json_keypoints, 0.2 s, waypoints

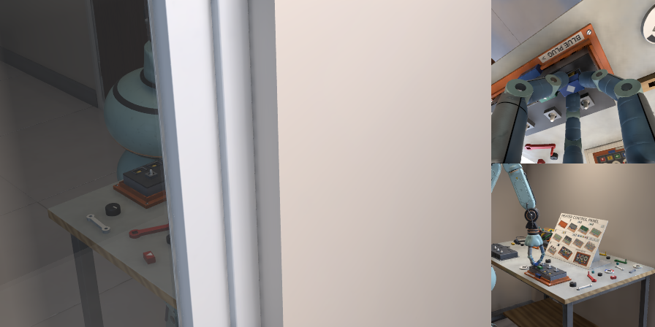R 222 -175 74, -1 -4 -100, 88 48 -3, 17, tips 0 -15 147, 14 8 146, -16 9 146. Base. Camera 1716 -1249 905, -68 58 -44, 66 75 -4
{"arm": {"points": [223.3, -169.9, 193.7, 205.8, -183.4, 74.3, 237.9, -165.9, 73.3], "thumb": [0.0, -14.6, 146.8], "index": [14.0, 8.2, 145.9], "middle": [-15.6, 8.9, 146.3]}, "base": [0.0, 0.0, 0.000]}

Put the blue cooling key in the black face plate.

{"arm": {"points": [224.7, -170.5, 192.2, 213.5, -180.3, 72.6, 232.3, -169.8, 71.9], "thumb": [0.0, -7.6, 143.7], "index": [9.0, 5.2, 143.6], "middle": [-7.4, 2.0, 142.0]}, "base": [0.0, -0.1, 0.000]}
